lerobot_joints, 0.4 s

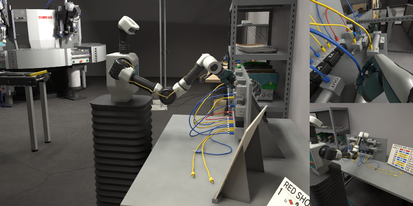R joints 59 -2 82 36 -93 -88, 692 -116 306, 72 1 -69, 0 100 0, 3, tips 21 34 107, 18 58 108, 7 45 62, -10 43 55, -22 42 51. Torso joints 373. Base. Camera 634 -2028 651, -21 95 -22, 98 21 -1
{"j1.pos": 59.4, "j2.pos": -1.6, "j3.pos": 82.0, "j4.pos": 35.7, "j5.pos": -93.0, "j6.pos": -87.5, "grip.pos": 3, "thumb_x.pos": 21.1, "thumb_y.pos": 33.8, "thumb_z.pos": 106.5, "index_x.pos": 18.3, "index_y.pos": 58.0, "index_z.pos": 107.6, "middle_x.pos": 6.8, "middle_y.pos": 45.2, "middle_z.pos": 62.2, "ring_x.pos": -10.2, "ring_y.pos": 43.2, "ring_z.pos": 55.3, "little_x.pos": -22.0, "little_y.pos": 41.7, "little_z.pos": 50.8, "t1.pos": 372.5, "forward.pos": 0.0, "left.pos": 0.0, "turn_left.pos": 0.0}

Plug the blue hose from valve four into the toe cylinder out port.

{"j1.pos": 60.0, "j2.pos": -1.7, "j3.pos": 80.5, "j4.pos": 35.7, "j5.pos": -92.4, "j6.pos": -88.0, "grip.pos": 11, "thumb_x.pos": 21.0, "thumb_y.pos": 27.1, "thumb_z.pos": 107.0, "index_x.pos": 17.3, "index_y.pos": 64.7, "index_z.pos": 107.7, "middle_x.pos": 6.8, "middle_y.pos": 44.6, "middle_z.pos": 63.7, "ring_x.pos": -10.2, "ring_y.pos": 42.8, "ring_z.pos": 56.1, "little_x.pos": -21.6, "little_y.pos": 41.7, "little_z.pos": 51.0, "t1.pos": 372.5, "forward.pos": -0.3, "left.pos": 0.0, "turn_left.pos": 0.0}
